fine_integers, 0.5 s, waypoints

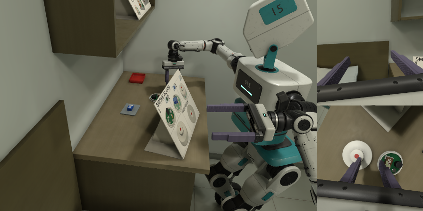R 360 -472 80, 2 18 -98, 100 4 3, 56. L 472 340 370, 96 -27 -7, -27 -96 7, 128. Base. Camera 802 949 814, -21 -84 -51, -97 22 4
35952,-47229,8046,-20866,-21875,-2244,5602,47238,34004,37007,21277,-2134,19647,12800,0,0,0

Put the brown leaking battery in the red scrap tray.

43142,-49156,7280,-21102,-18114,-5234,3205,47251,33971,37004,21283,-2132,19643,12800,3,-1,0
